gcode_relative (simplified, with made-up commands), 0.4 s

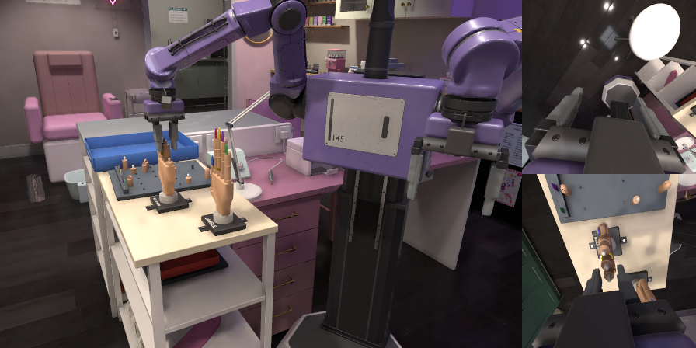R 382 -454 182, 0 0 -100, -86 51 0, 30. L 504 248 245, 0 0 -100, 0 -100 0, 94. Base. Camera 1115 268 475, -81 -47 -35, -51 86 2

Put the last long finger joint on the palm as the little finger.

T1 G91 G1 X-3.6 Y-10.2 Z53.6
